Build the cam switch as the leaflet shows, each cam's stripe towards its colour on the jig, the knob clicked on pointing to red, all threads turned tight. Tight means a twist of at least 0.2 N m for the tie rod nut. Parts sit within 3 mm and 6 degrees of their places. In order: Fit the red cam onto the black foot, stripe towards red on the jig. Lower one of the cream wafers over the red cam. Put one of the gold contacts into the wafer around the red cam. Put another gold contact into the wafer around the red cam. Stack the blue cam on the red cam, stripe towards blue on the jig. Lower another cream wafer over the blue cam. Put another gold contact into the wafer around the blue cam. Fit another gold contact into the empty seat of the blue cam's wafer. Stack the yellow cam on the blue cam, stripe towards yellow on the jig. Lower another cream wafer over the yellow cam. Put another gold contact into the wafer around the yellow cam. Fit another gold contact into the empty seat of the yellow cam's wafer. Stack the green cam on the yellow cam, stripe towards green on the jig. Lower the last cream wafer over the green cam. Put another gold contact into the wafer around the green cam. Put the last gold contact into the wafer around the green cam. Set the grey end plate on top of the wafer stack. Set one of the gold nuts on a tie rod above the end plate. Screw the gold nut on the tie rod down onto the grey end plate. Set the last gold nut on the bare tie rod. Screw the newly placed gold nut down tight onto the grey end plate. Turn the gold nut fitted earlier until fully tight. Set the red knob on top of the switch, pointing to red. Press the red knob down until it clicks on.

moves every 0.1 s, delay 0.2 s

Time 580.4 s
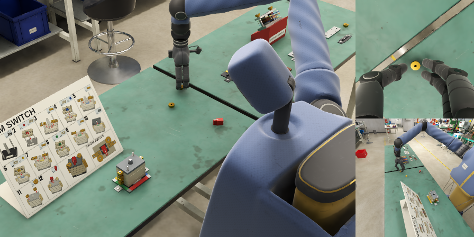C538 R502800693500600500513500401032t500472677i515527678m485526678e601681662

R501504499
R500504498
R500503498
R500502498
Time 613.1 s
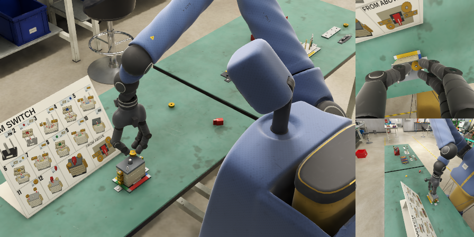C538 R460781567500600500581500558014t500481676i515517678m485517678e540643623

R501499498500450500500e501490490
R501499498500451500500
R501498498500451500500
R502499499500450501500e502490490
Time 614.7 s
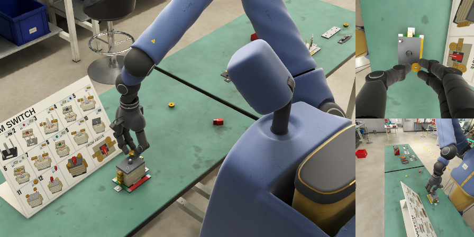C538 R461783567500600500429500571012t500482676i515516678m485517678e541632611

R499499498501548500500i500498499
R498500498500549500500t500504498i500497499m500497499e497511511
R499501499500549500500t500503499
R499500499500549499500
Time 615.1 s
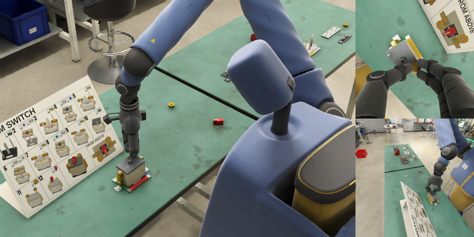C538 R461783567500600500489500599007t500484676i515514677m485515677e541636616

R500500499500549499500e498513512
R499500499500550500500
R499501499500550500500e499512511
R500501499500549500500t500501500m500498500
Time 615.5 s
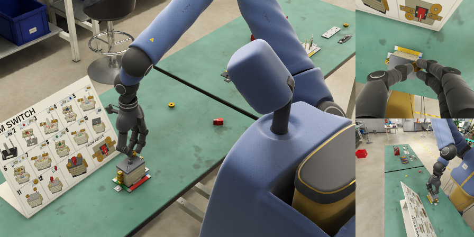C538 R460783567500600500559500581005t500486675i515512677m485514677e540641620

R500500499500549499500t500502500i500499500m500497500
R500501499500549499500t500503499i500498499e498513510
R500501499500549500500m500496499
R500501499501549500500t500504498i500496499
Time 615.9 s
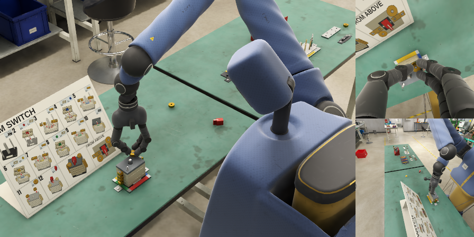C538 R460783568500600499598500520004t500487675i515513677m485514677e540646625

R500501499500550499500t500503499i500497499e498513510
R500501499500549499500
R500501499500549500500t500501500
R500501499500550500500m500497499e499513510
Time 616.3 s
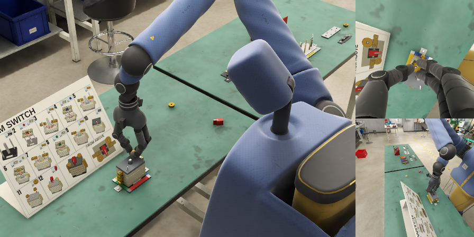C538 R460783568500600499586499449002t500489674i515512677m485513677e540650629

R501501499500550500500i500498499m500498499
R501501499500549499500t500500501e499512508
R501501499500547499500
R501501498500547500500i500499500e499512507
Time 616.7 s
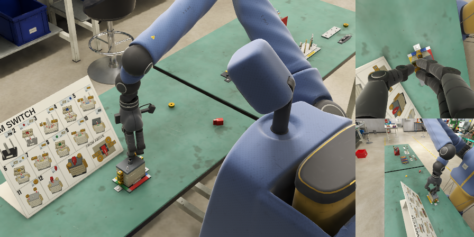C538 R461783568500600500529500404002t500489674i515512677m485513677e540655632

R501502498500547500500t500498501m500499500
R501502498500547500500e498512507
R501502498500548499500t500497501i500501500m500501500
R501502498500548500500e499511507
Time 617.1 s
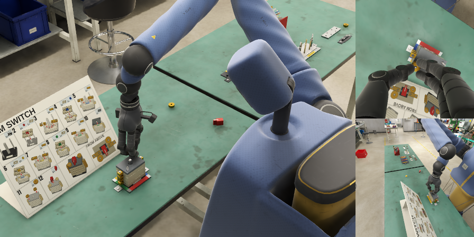C538 R461783568500600500460499408002t500489674i515513677m485513677e539659635

R501502498500547500500t500496501
R501502497500547500500t500499501i500498500m500498500
R501502497500547500500t500502500i500496499m500496499e498511506
R501501497500547500500t500505499i500494499m500494499
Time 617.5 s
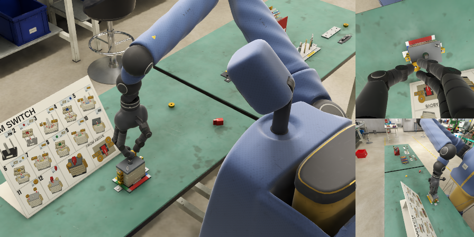C538 R461783568499600500410500457003t500488674i515513677m485514677e539663637

R500502497500543500500t500504499i500495498m500495499e498510505
R500502498500526500500t500501500i500496499m500497499
R501502498500509500500t500499501i500499499m500498499
Rt500497502m500499500
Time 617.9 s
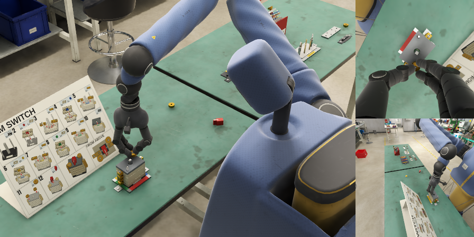C538 R461783568499600500402499520000t500490674i515512677m485513677e538666639

Ri500501500m500499500
Rt500496502m500500499
R500498499t500495502m500501500
R500495499500496499500t500493502i500503500m500503500
R501496499500480499500t500493502i500504501m500504501
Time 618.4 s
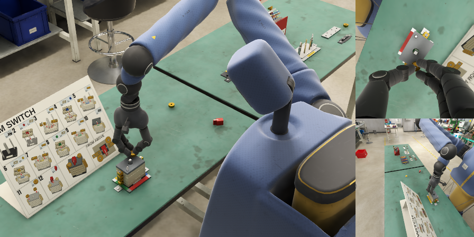C538 R461783568499600500403499523001t500490674i515513677m485513677e538667639

R501497499499463500500i500504501e504494498
R500498499499454500500
R500498500500452500500
R500500500501453500500t500499500e501491495
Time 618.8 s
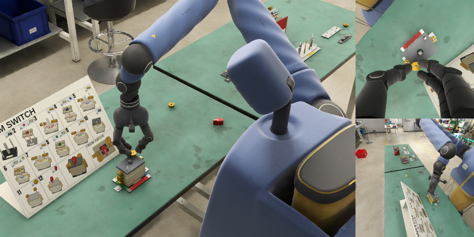C538 R462781568500600499401500486012t500482676i515516678m485517678e538665638

R499499499501453500500
R499499499500453500500e502491495
R499499499500452500500
R499499499500451500500
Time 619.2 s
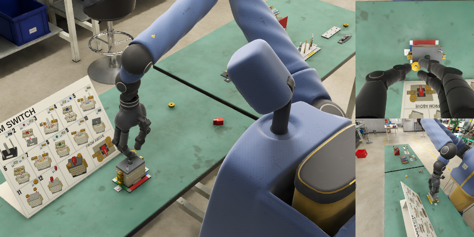C538 R461781568501600500434501425013t500481677i515517678m485517678e539661636

R499499499500450500500e501492495
R499499499500451500500
R499498498500451501500e502490494
R499499498500451501500
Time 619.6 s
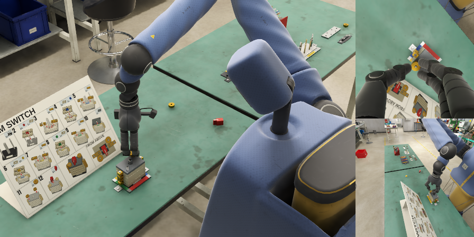C538 R461782569501600500501500400013t500481677i515517678m485517678e539657633

R499499499500451500500e502491494
R499499498500451500500
R499499498500451501500
R499499497500450501500e502491494
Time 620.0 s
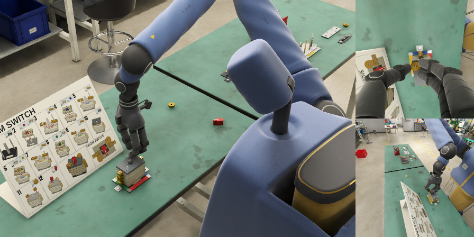C538 R461781568500600500568500427013t500481677i515517678m485517678e540652630

R500499498500451500500
R500499497500451500500e501490492
R500499497500451501500
R501498497500451501500
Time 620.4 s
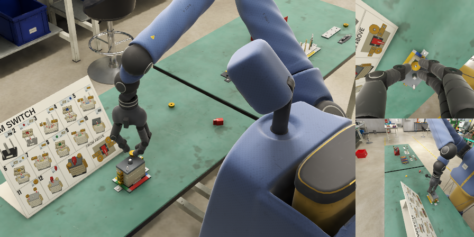C538 R460782568500600500600500492013t500481677i515517678m485517678e540648627

R501499498500451500500e501491492
R501499498500451500500
R501499498501451501500
R501499498500452501500e502491492
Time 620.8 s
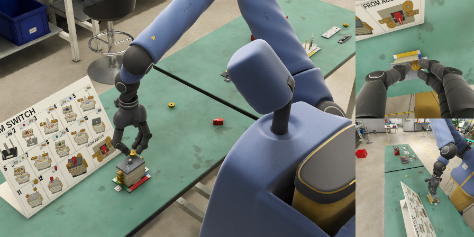C538 R460782567500600500579500561013t500481677i515517678m485517678e541644623

R501499498500459500500
R500499498500476500500
hold
hold
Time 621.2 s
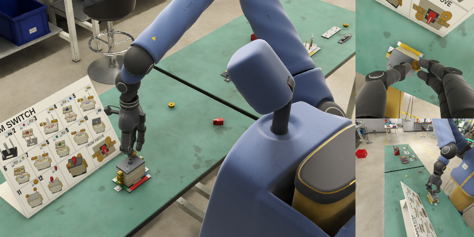C538 R461781567500600500527500596013t500481677i515517678m485517678e541639619

hold
R500502499t500501500i500499500
R500505499501503500500t500504499i500497499m500497499
R499504499501520499500t500502500i500498500m500498500
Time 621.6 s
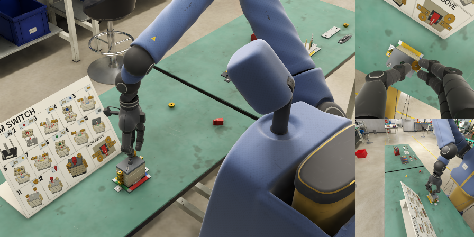C538 R461782567500600499525501597013t500481677i515517678m485517678e541639619

R499501499500538499500t500503499i500497499m500498499e497510508
R499500500500547500500t500503499i500497499m500497499
R500500499500549500500t500504498i500497499
R500500499500550500500e498513511
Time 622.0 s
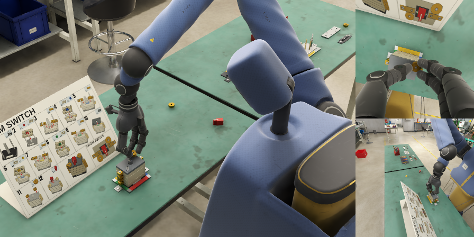C538 R460783567500600500558500581009t500484676i515515678m485515677e540641621

R499500500500549499500t500503499i500499500
R500500500500549499500e498512509
R500500500500550500500m500497500
R500500500501550500500
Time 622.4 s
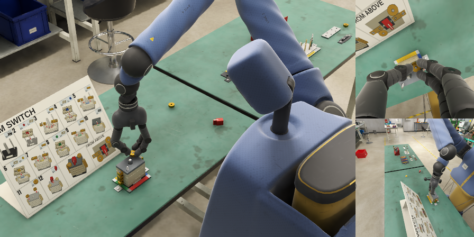C538 R460783568500600499598500521006t500485675i515513677m485515677e539646625

R501500500500550499500m500497499e498512509
R501500500500549499500
R501500500500549500500
R501501500501550500500e499512509
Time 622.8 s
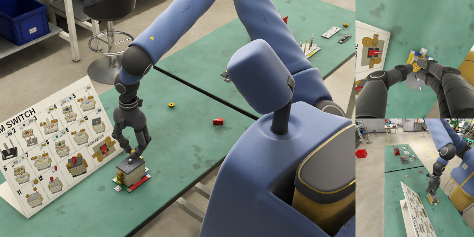C538 R460783568500600499586500450006t500485675i515513677m485514677e539651629

R501501499500550499500
R501501499500550499500e498511507
R501501499500550500500
R501501499500549500500
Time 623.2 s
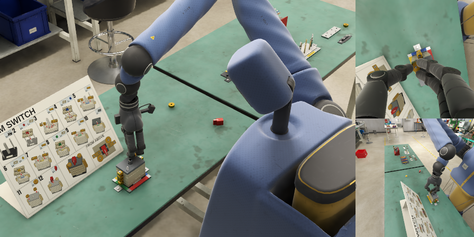C538 R461783568500600499530500405005t500485675i515513677m485513677e539655633

R501501499500548499500e499511507
R501501498500548499500
R501501498501548499500i500498500m500499500
R501501498500547500500e499511506
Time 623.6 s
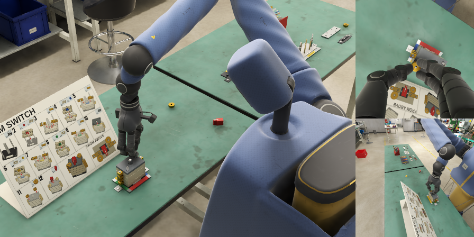C538 R461783568500600499460499409005t500486675i515513677m485513677e539660635

R501501498500547500500
R501501498500548500500
R500501498500548499500t500504499i500498499m500498499e497511505
R500501498500548499500i500497499m500497499
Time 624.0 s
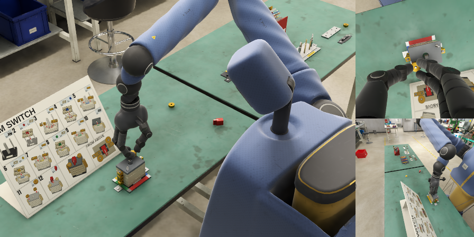C538 R461783568500600500410500457005t500485675i515513677m485513677e538663637

R500501497500543500500t500505498e498509504
R500501498500526500500
R500501498500509500500t500504499i500498499
hold
